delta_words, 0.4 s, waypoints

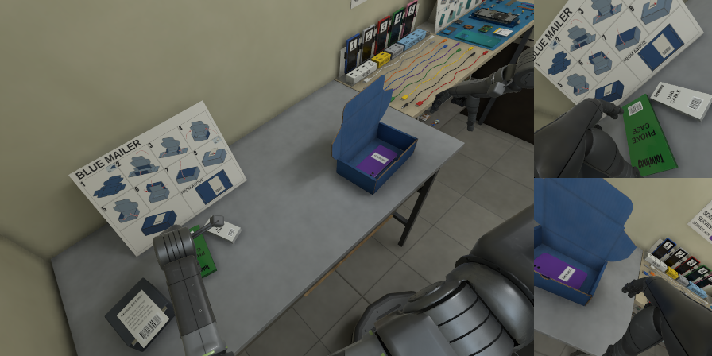R 461 622 686, -9 100 -2, -57 -3 82, 96, tips 15 -11 124, 24 104 125, 6 104 125, -10 40 66, -21 39 59. L -314 693 346, -5 100 -3, 61 1 -80, 96, tips 15 12 123, 24 -105 124, 6 -106 126, -10 -40 66, -22 -39 59. Base. Camera 1575, -11 76 64, 99 14 0

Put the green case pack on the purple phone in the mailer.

R right 0t500500500r500500500l500500501 L left 5 up 2 away 12 ccw 26t500500500i500500500m500500499r500500500l501500499 B500500500
